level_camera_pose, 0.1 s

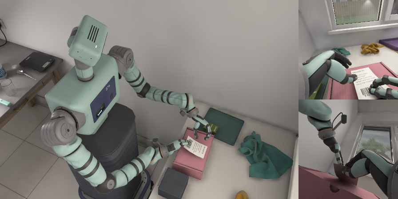R 165 1140 714, 87 36 35, 44 -88 -17, 0, tips 13 33 104, 17 41 105, 3 41 105. L 230 1119 732, -8 75 -65, -97 9 22, 30, tips 13 -18 104, 18 -61 105, 4 -60 105. Base. Camera 1251, -2 75 66, 100 3 0
R541785429587536535544412483000t500500500i500500500m500500500 L558780433492575435403509522030t500500500i500500500m500500500 B500500500

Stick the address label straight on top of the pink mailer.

R540788429587536535544412483000t501511496i500492497m501497498 L555784426492575435403509522030
